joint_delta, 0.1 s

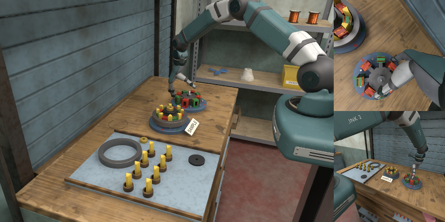R joints 33 55 72 53 -33, 533 -316 66, -60 0 -80, 80 0 -60, 96, tips 16 -12 123, 21 104 125, 4 106 125. Torso joints 656. Base. Camera 270 846 571, 25 -85 -46, -95 -30 3

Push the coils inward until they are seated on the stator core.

R504490520490525500t500500500i500501500m500500500 B500500500
